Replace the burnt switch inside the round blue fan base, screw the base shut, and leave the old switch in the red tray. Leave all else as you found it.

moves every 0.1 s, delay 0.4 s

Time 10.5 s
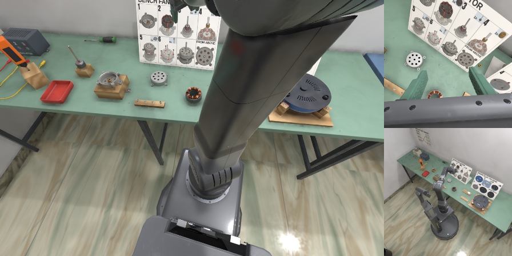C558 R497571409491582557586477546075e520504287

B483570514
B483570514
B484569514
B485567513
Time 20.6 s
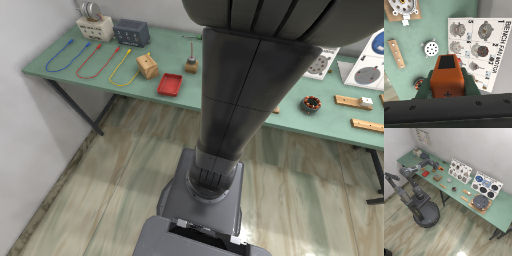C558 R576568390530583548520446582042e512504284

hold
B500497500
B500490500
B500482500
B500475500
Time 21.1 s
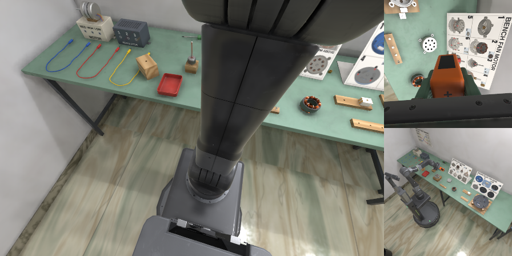C558 R578568390531582548519446582042e512504285

B500469500
B500462500
B500456500
R501499499 B500450500
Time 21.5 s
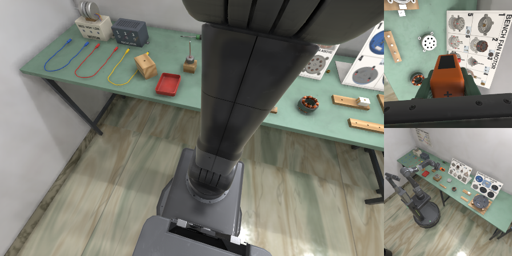C558 R578568390531582547519446582042e513504285

B500445500
B499440500
B499436500
B500433500
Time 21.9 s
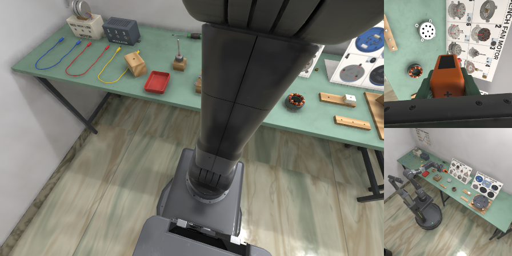C558 R578568390531582548519446582042e512504285

B500431500
B500429500
B500428500
B500427500
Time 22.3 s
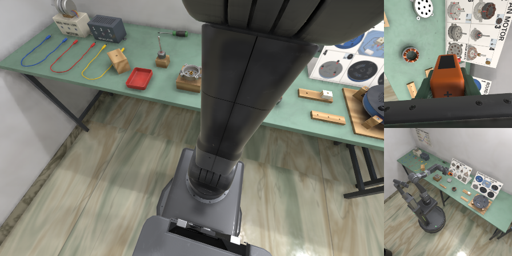C558 R578568390531582548519446582042e512504285

B500428500
B500429500
B500431500
B499434500
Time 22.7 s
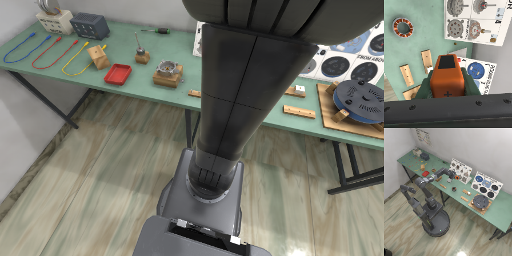C558 R578568390531582548519446582042e512504285

B499438500
B500441500
B500446500
B500451500
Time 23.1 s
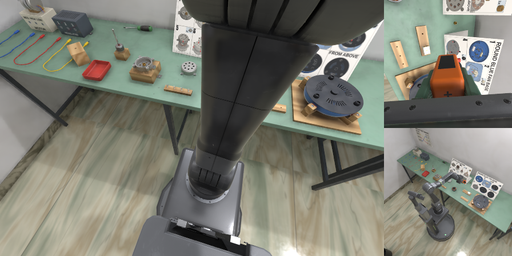C558 R578568390531582548519446582042e512504285

B500457500
B500463500
B500470500
B500477500
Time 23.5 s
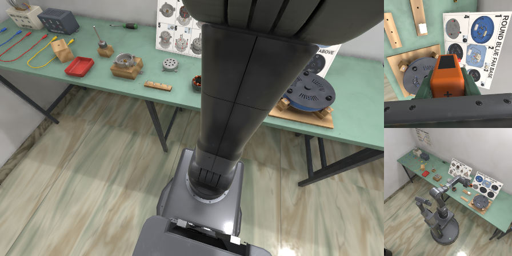C558 R578568390531582548519446582042e512504285

B500484500
B500491500
hold
hold
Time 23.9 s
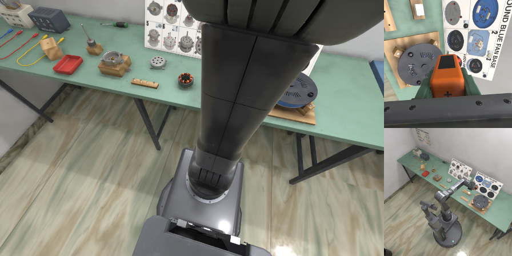C558 R578568390531582548519446582042e512504285

hold
hold
hold
R503500491498500502500
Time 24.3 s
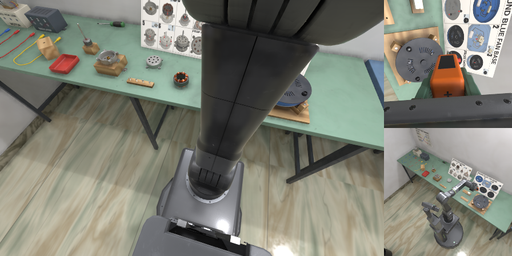C558 R578568390531582548519446582042e512504285

R506502481494500503500
R509504471491500505500
R511505466490500506500
R513506464489500507500
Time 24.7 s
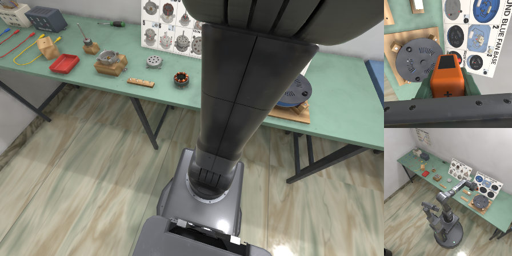C558 R578568390531583547519446582042e512504285

R513507464488500507500
R513509465488500507500
R514510465489500506500
R514511465489500506500
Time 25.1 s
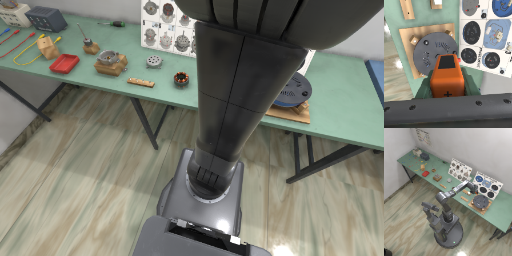C558 R582570377523590536523459588042e511504284

R514511465488500507500
R513512466488500507500
R513512468489500506500
R510510474491500505500
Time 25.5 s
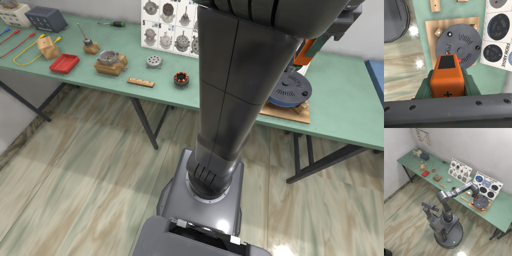C558 R588575362513597520526477594042e512504288

R507507481494500504500
R503503490496500502500
hold
hold
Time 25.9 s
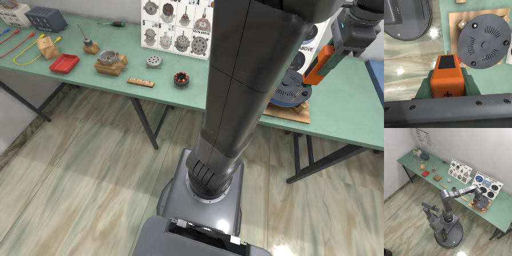C558 R593580347503600505528495596042e516504293

hold
hold
R499499500
hold
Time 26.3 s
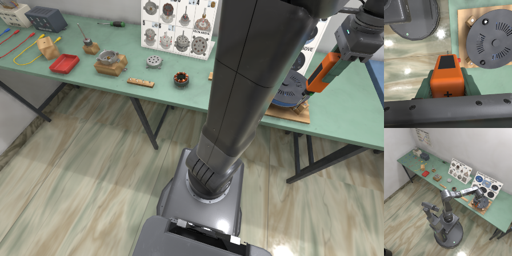C558 R595582344500600500528500596042e518504295

R499499500
hold
R499499500
hold
R498506499
R498519497
R498534496
R497546495
R497552494
R497553494
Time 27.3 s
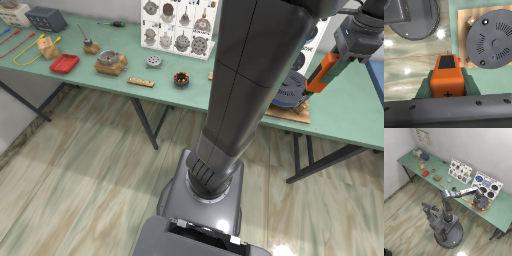C558 R594583344500600500528500596042e518504295

R496554494
R496554493
R496553493
R497551494
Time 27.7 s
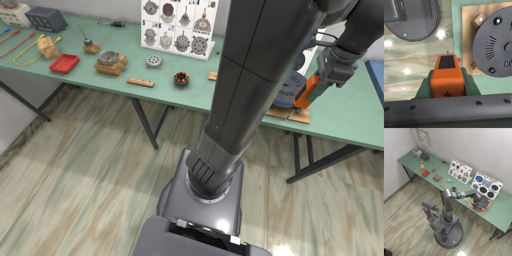C558 R594602342500600500528500596042e522504298

R498543497
R499531501
R500517505
R501505508
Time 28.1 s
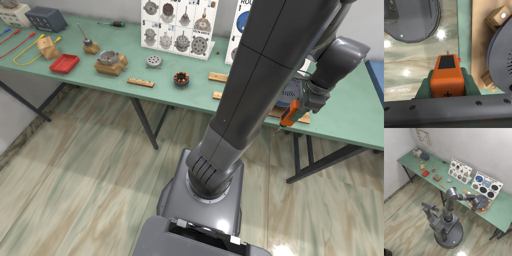C558 R592626339500600500528500596042e531506306

R501499508
R501498508
R501499507
hold
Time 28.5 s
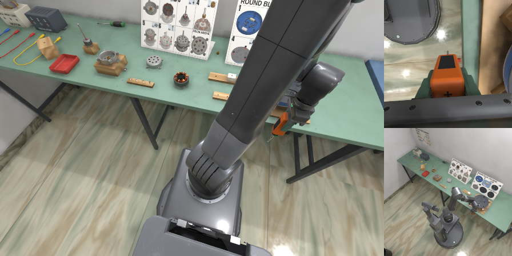C558 R592641339500600500528500596042e540510315

R500498500
hold
R499498500
hold
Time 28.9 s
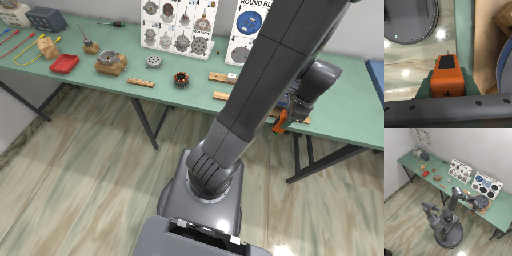C558 R593641343500600500528500596042e541510317

hold
R497498491
R495495483
R494481482
R496465488
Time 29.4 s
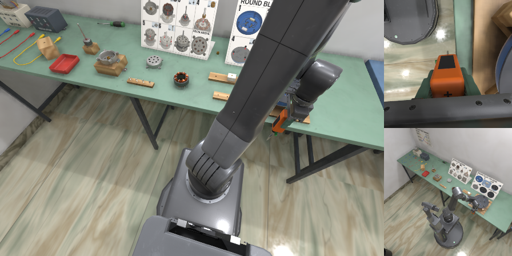C558 R593641343500600500528500596042e541510317

R497453494
R498447498
R499444499
R500443499
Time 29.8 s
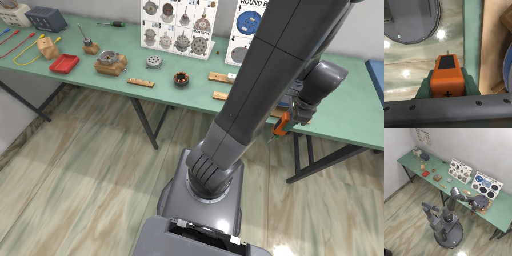C558 R591636337500600500528500596042e538508312

R500443500
R499444500
R498444503500501500500
R498447509500504500500
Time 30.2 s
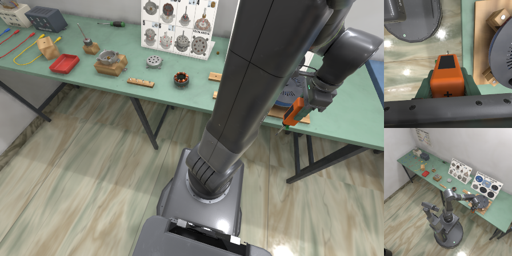C558 R591614336501600500528500596042e524505300

R496458525500512500500
R494472540500519500500
R492487550500523500500
R491496554501525500500
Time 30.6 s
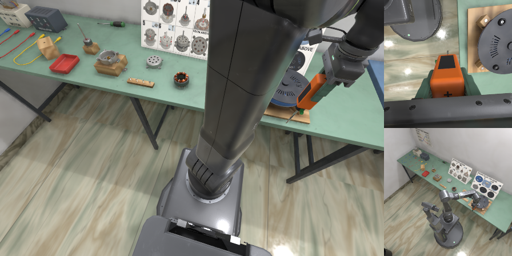C558 R591590337501600500529500596042e515504292

R491499555501525500500
R491499555501525500500
R491501554500525500500
R492505549500523500500
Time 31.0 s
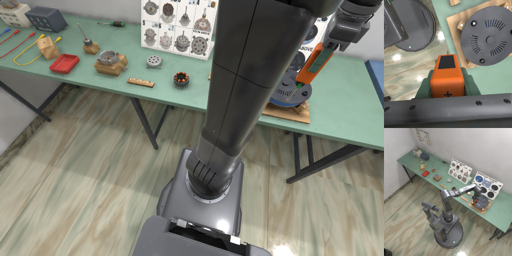C558 R588580354501600499555500583042e517504295

R495513531501515500500
R498518513501507500500
R499512502
hold
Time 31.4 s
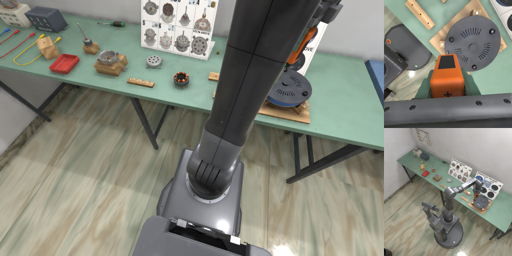C558 R585580377501600499582500558042e524505307

hold
hold
hold
hold
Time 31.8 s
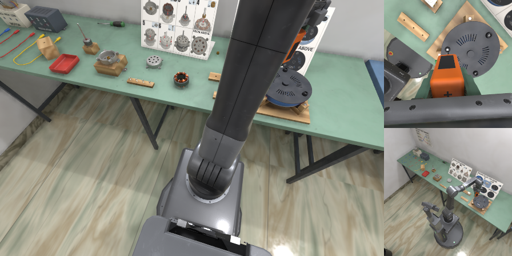C558 R584586383501600499587500549042e527507314

R500503499
R500507498500501500500
R499508498
R499506498
R499505499
R499504499
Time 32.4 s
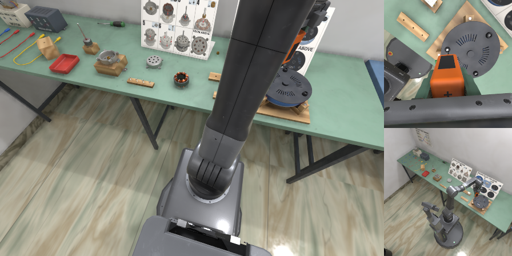C558 R585587383501600500587500549042e527507314

R499503499
R500503499
hold
hold
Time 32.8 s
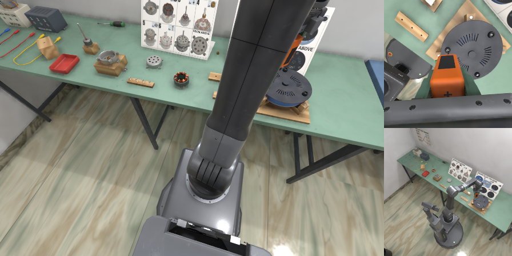C558 R584591383501600499587500548042e527507314

hold
R499502499
R499505499
R499506499
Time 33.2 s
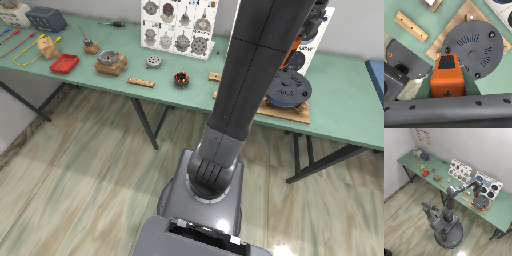C558 R585591383500600500587500549042e528507315

R500507500
R500507500
hold
R500507500
hold
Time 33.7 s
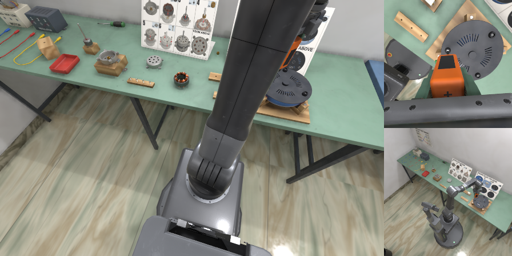C558 R585592383501600500588499548042e528507315

hold
hold
hold
R499507500
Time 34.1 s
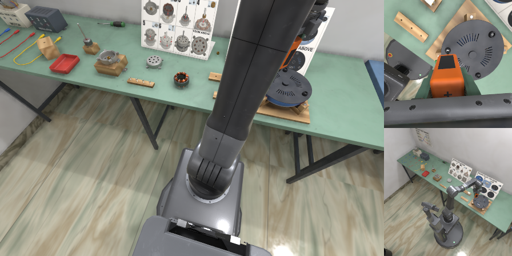C558 R585592383500600500588500548042e528507315

hold
hold
R500506500
R500507500
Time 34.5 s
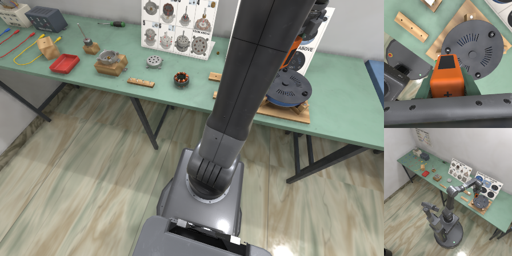C558 R585591383500600500588500548042e528507315

hold
hold
hold
hold
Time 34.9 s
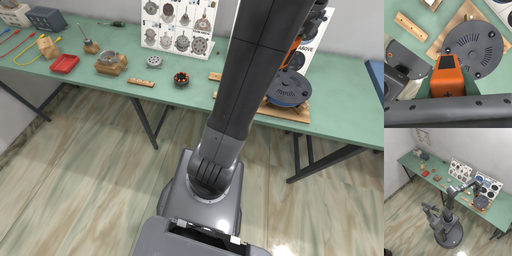C558 R585591383501600500588500548042e528507315

hold
R500508500
R500507500
hold
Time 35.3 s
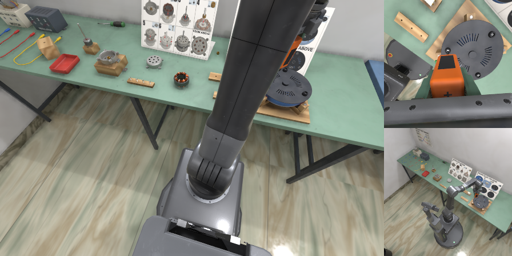C558 R585591383501600500588500548042e528507315

hold
hold
hold
hold
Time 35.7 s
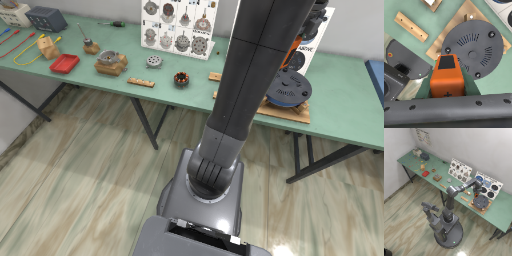C558 R585591383501600500588500548042e528507315

hold
hold
hold
hold
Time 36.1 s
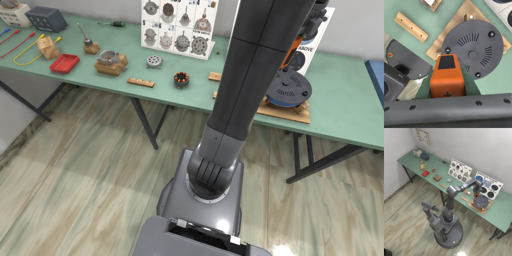C558 R585591383501600500588500548042e528507315

R500508500
hold
hold
R500507500
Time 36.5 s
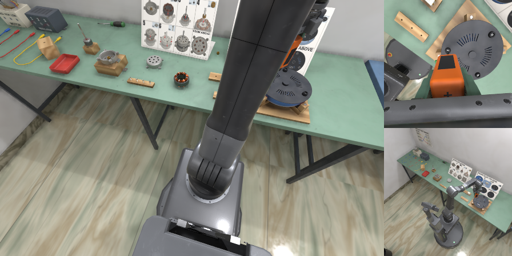C558 R585591383501600500588499548042e528507315

hold
hold
hold
hold
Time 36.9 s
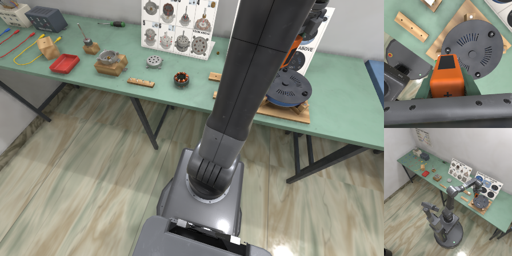C558 R585591383501600500588499548042e528507315

hold
hold
hold
R500507500
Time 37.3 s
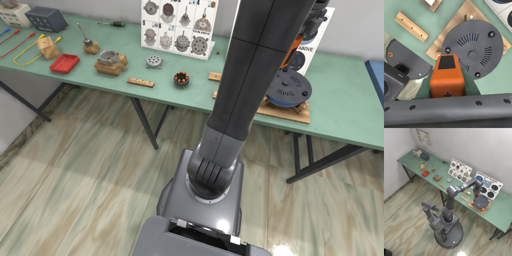C558 R585591383500600500588500548042e528507315

hold
hold
hold
hold
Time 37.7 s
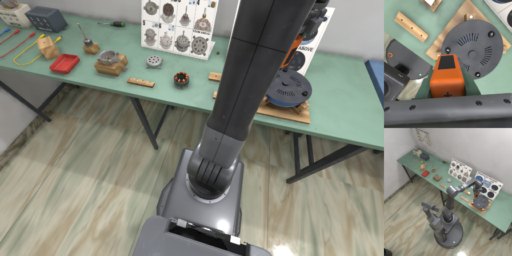C558 R585591383501600500588500548042e528507315

hold
hold
hold
hold
